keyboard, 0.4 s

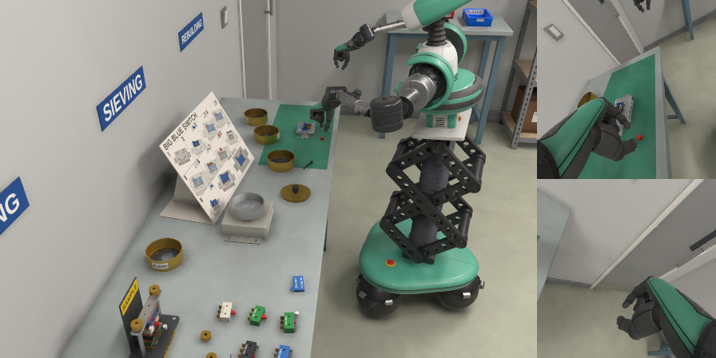R 324 824 2279, -5 99 14, -74 -13 66, 7, tips 15 32 124, 16 63 125, 6 44 74, -10 40 66, -21 39 59. L 200 890 1779, -2 100 5, 36 6 -93, 10, tips 15 -29 125, 15 -65 126, 6 -44 74, -10 -40 66, -21 -39 59. Base. Camera 953, -1 54 84, 100 2 0

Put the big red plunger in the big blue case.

L> a1 f37 w4 q2
